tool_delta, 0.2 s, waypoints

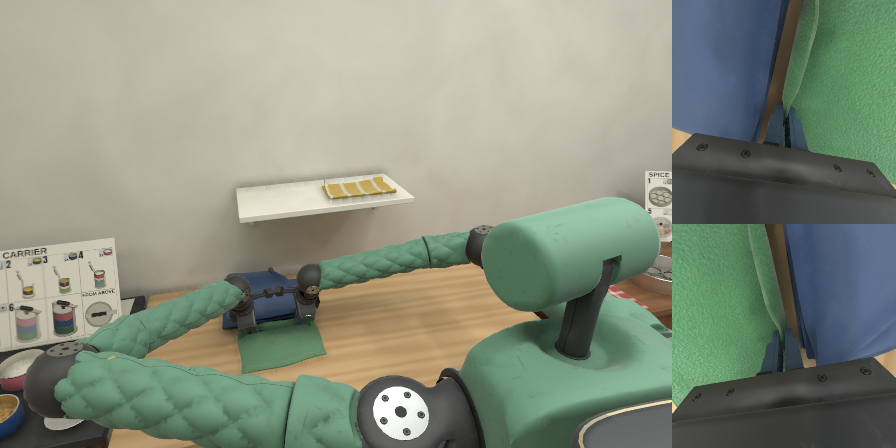R -140 821 1094, -26 92 30, -24 -36 90, 5. L -279 821 1058, 9 92 39, 24 36 -90, 5. Base. Camera 850, -1 41 91, 100 2 0

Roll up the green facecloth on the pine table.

R499498503505500501495 L499502503495500499495 B500500500
